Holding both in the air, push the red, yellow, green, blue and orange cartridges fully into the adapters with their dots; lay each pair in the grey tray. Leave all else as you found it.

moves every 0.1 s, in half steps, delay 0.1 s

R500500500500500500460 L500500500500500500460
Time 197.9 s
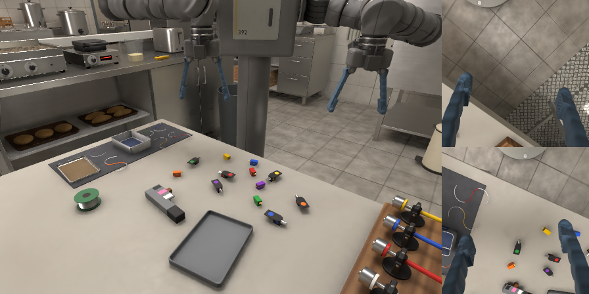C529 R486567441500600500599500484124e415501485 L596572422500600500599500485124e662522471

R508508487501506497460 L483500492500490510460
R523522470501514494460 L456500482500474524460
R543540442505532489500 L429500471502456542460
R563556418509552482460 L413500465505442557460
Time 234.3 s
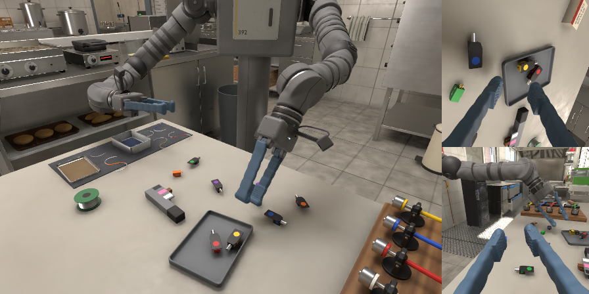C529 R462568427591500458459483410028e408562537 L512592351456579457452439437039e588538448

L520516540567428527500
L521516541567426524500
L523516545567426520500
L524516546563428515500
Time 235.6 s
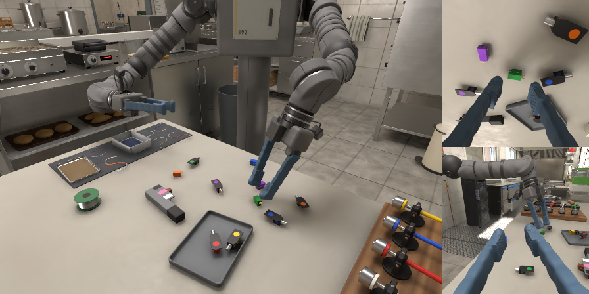C529 R462568427591500458459483410028e408562537 L520597366461591485535500406039e588537448

L489544498
L492538498500500500479
L494524499
hold
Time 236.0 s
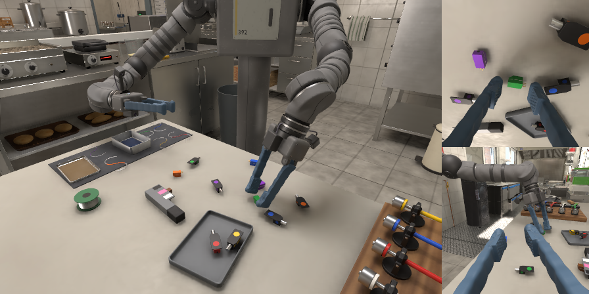C529 R462568427591500458459483410028e408562537 L518604366461591485535500406039e584538448

hold
hold
hold
L500496500
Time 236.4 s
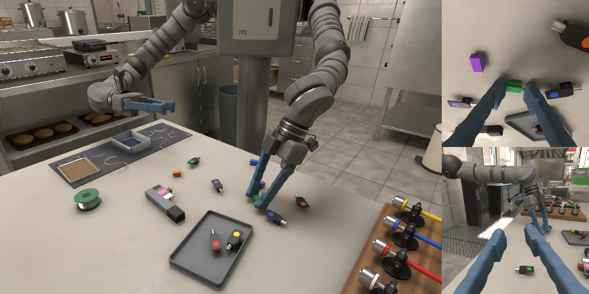C529 R462568427591500458459483410028e408562537 L518605366461591485535500406026e583538449

L495472506501498502500
L484446518502494506500e538502496
L458424548506484515500
L435416578511474524500
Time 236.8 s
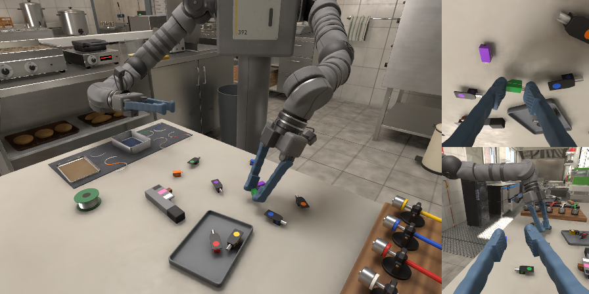C529 R462568427591500458459483410028e408562537 L516599367459590484537500407026e586538448

L414414605517466532500
L406416615521460539500
L402420620526456545500
L399422622530456547500
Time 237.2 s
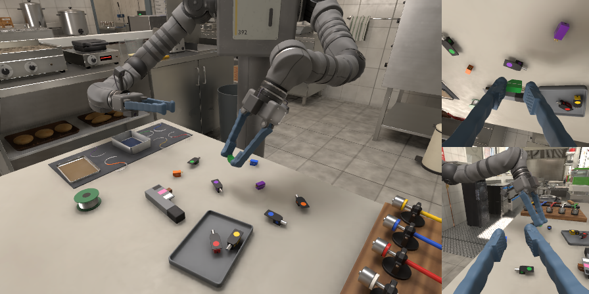C529 R462568427591500458459483410028e408562537 L502585384447583482554517418026e597545451

L397424623534456550500
L396426621534460550500
L395430620534464547500
L395436615531468542500
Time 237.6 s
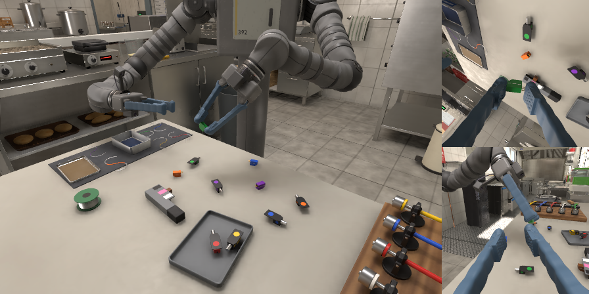C529 R462568427591500458459483410028e408562537 L484572405430569480564547440026e599554456

L397450604528476534500e442548539
L405468589521482527500
L422492560513490515500
L439508539506494508500
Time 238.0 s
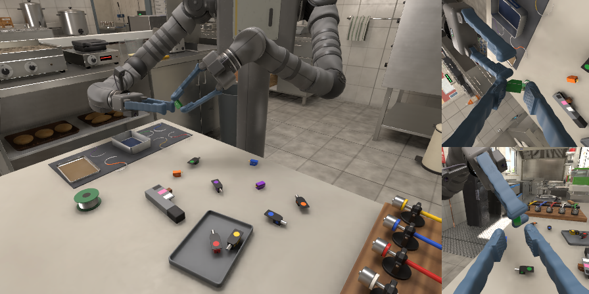C529 R462568427591500458459483410028e408562537 L467564423421557479560568458026e590562462

L464512518
L481508508
hold
L500502500
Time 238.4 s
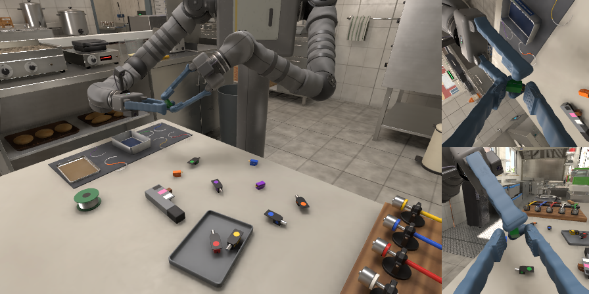C529 R462568427591500458459483410028e408562537 L460565426420556478560570460026e584564465

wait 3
L502500499
R500500500500500500472
L503500498
hold
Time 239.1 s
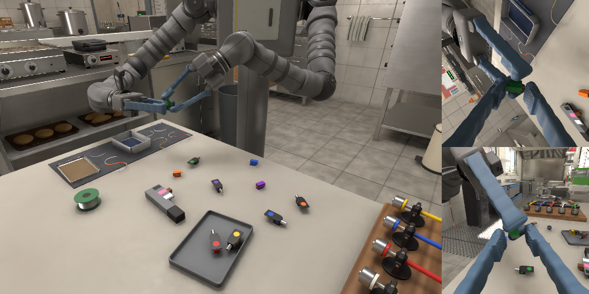C529 R462568427591500458459483410028e408562537 L461566426420556478560570460026e584564465

hold
hold
hold
L500500500500500500515
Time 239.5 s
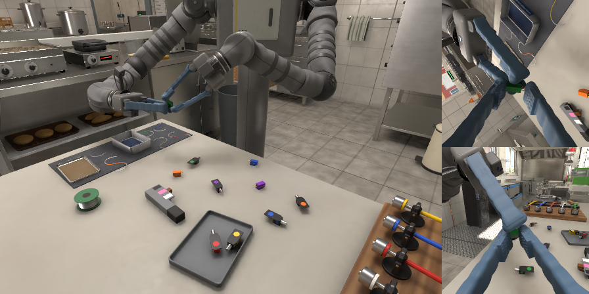C529 R462568427591500458459483410010e408562537 L461566426420556478559570460026e585564465

hold
hold
hold
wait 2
L503498501
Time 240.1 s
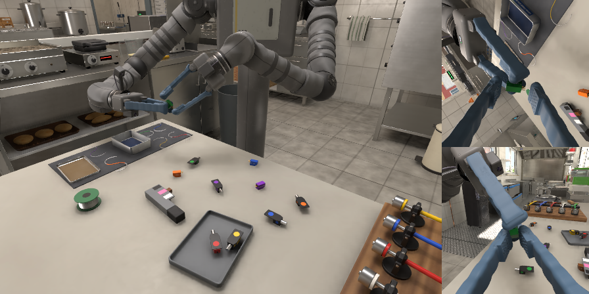C529 R462568427591500458459483410010e408562537 L461566426420556478559570460041e585564465

L517488503496502498500
L532482507489506495500
L541490504468518488500
L539508497447530478490
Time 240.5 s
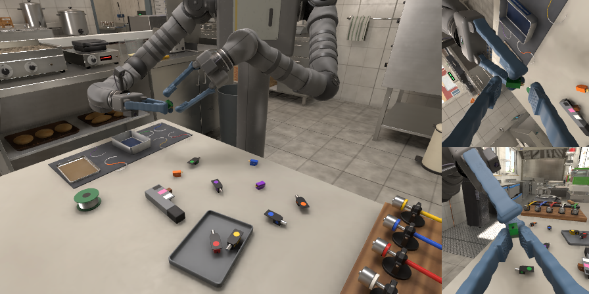C529 R462568427591500458459483410010e408562537 L464564427420556478560567456041e587564464

L533522492429540471500
L527530489422546464500
L521534488420548460500
L517534486419550459500
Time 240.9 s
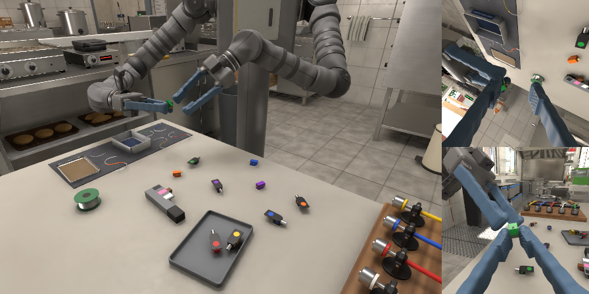C529 R462568427591500458459483410010e408562537 L470567425425560472554530421039e594561461

L515534487422550456500
L514532488424552455500
L512530489424552452500
L512530489426554451500
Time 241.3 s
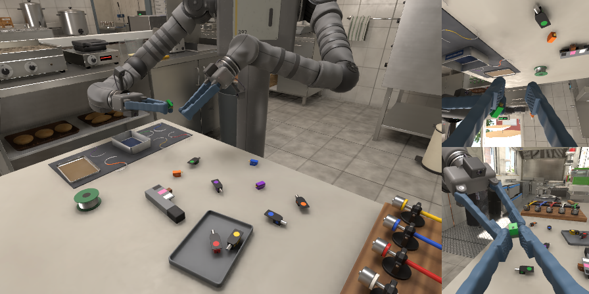C529 R462568427591500458459483410010e408562537 L472573423431563464527477407031e597555456

L511530488428554447500
L511530488430556446500
L511530488431556445500
L510528490433556444500
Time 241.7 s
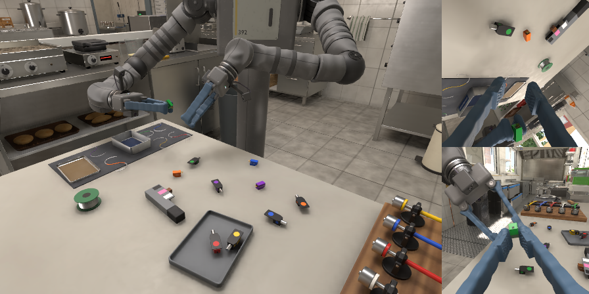C529 R462568427591500458459483410010e408562537 L474578421438566457484436425031e597546451

L511528488436556442500
L509530489438558441500
L511530488441558438500
L509532489443558437500
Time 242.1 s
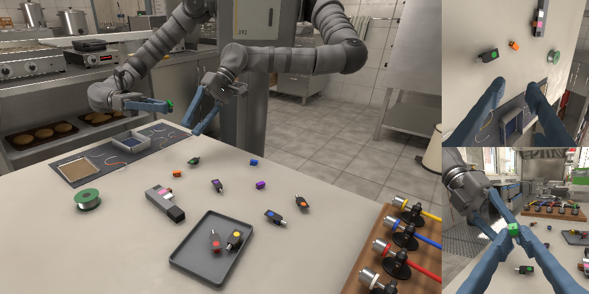C529 R462568427591500458459483410010e408562537 L476583419446568451440428466031e595537447

L511532488443558435500
L511534488445560433500
L513536487448560431500
L512538485451558432500
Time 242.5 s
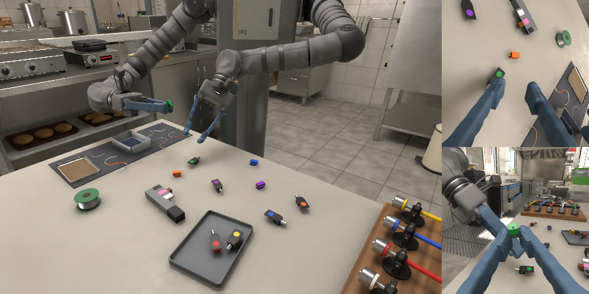C529 R462568427591500458459483410010e408562537 L478589417454570445412454514031e589528444

L512540485457554437500
L510538486466546446500
L508526490478530464500
L504512495
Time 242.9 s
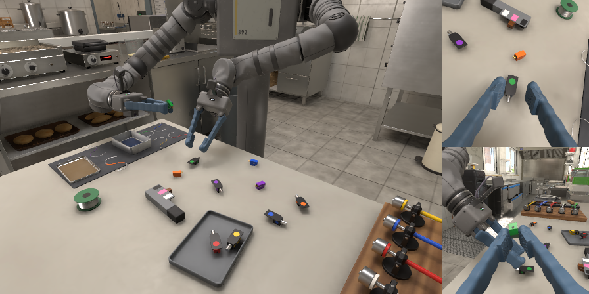C529 R462568427591500458459483410010e408562537 L480596415462570440413494549031e582520443

hold
hold
hold
L497518495
L495536489
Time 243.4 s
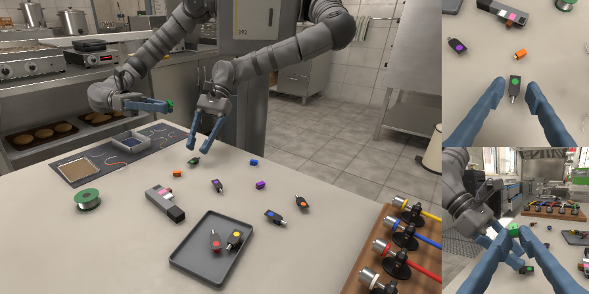C529 R462568427591500458459483410010e408562537 L480597414463570439415500552031e581519444

L493544486
L494536487500500500468
L496522491
L498512497
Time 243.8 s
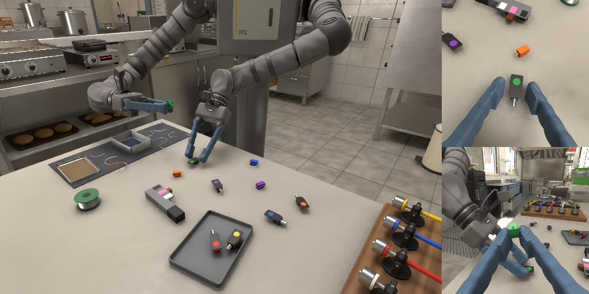C529 R462568427591500458459483410010e408562537 L479603412463571440415500552031e579523445

hold
hold
hold
L500498500500502500500
L498480501501508502500
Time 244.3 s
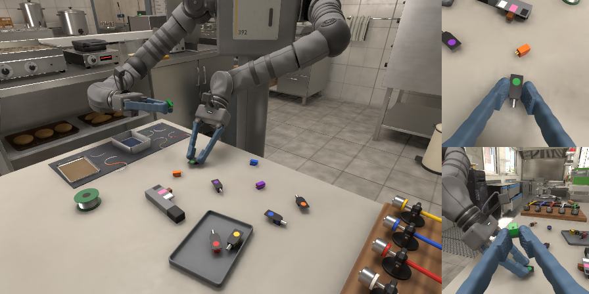C529 R462568427591500458459483410010e408562537 L479604412463570439415500552018e579524445

L497460502501518504500
L492444506502546513500
L488440511499572523500
L487440513496588529500
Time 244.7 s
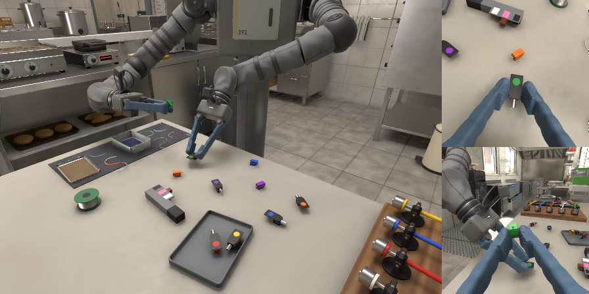C529 R461568427591500458459483410010e408562537 L478599412455570444421497561018e583520443

L485444517490592536500
L485448520487590541500
L487452521484588545500
L490452524482584548500
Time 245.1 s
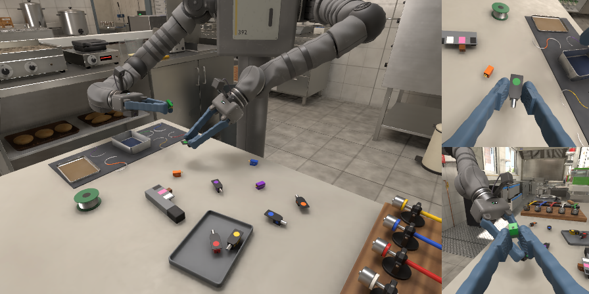C529 R461568427591500458459483410010e408562537 L475589415421556474462490592018e600515441

L490452524480580552500e498564511
L491454523479574555500e467574515
L489452522480568560500
L485450525480562560500e408592529
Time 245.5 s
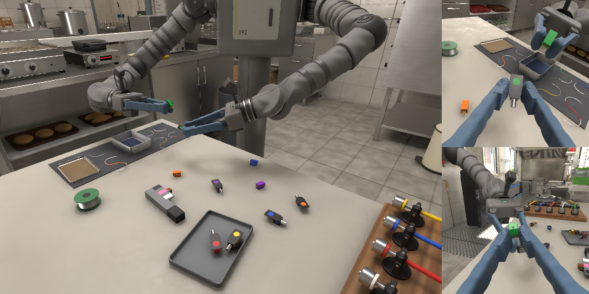C529 R462568427591500458459483410010e408562537 L472581418405529511511498599018e601523443

L482454527486548551500e405578531
L479460526492530534500
L482470520496516519500
hold
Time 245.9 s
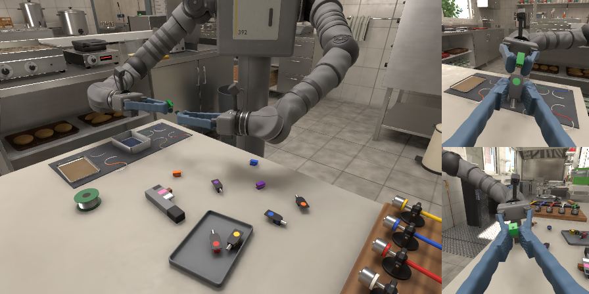C529 R462568427591500458459483410010e408562537 L470573423408503539539515591018e586535447

hold
hold
hold
L494496502498498501500
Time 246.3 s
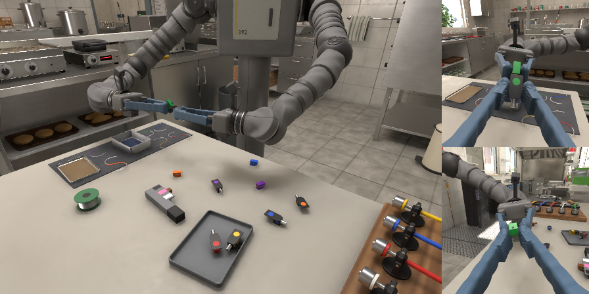C529 R462568427591500458459483410010e408562537 L468571424409500542541517589018e584536448

L489492505
L487488506
L486486507
L487486506
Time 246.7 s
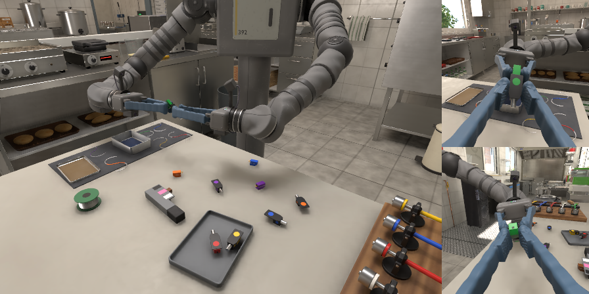C529 R462568427591500458459483410010e408562537 L466569425409500541540518590018e584536448

L487486509
L485486510
L484486508
L481486511
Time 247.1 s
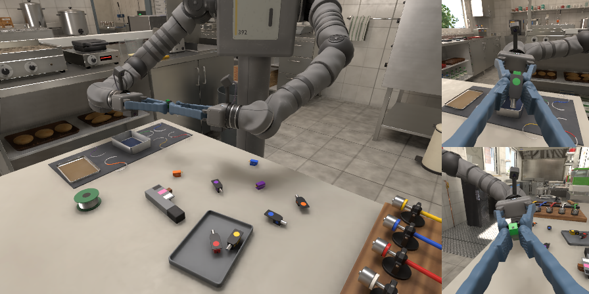C529 R461568427591500458459483410010e408561537 L464567426409500541540518590018e584535447

L478486515
L480488513
hold
L493494507
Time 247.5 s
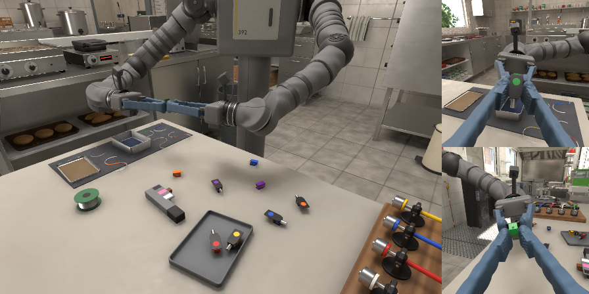C529 R460568427591499458459483410010e408561538 L463566427409501540540518590018e584534447

L501500502
L504502499
L504502499
hold
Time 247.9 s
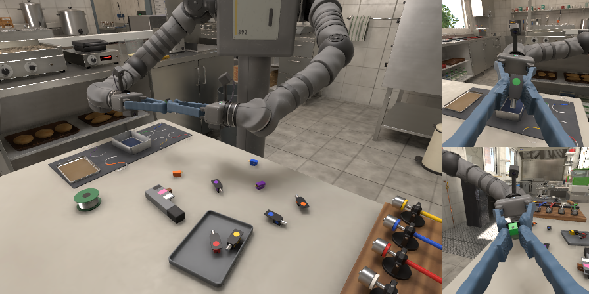C529 R461568427591500458459483411010e408561538 L463566426409500541540518590018e584534447

L502500499
L500500500
hold
hold
R500500500500500500518
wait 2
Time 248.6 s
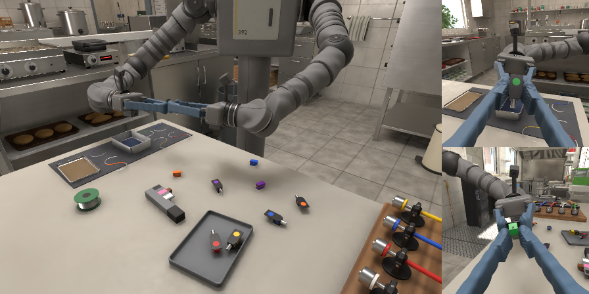C529 R461568427591500458459483410010e408562537 L464566426409500541540518590018e584535447

hold
hold
hold
L512504489501498497500
L534512475503494493500
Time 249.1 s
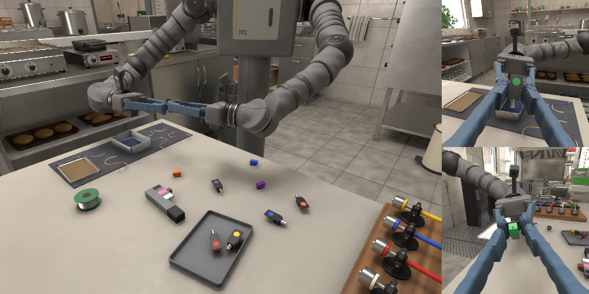C529 R461568427591500458459483410028e408562537 L464566426409500541540518590018e584535447

L553524440506480481500
L565536400512462465500e577460482
L565542371520444450500e584436477
L560546360525430444500e574416477
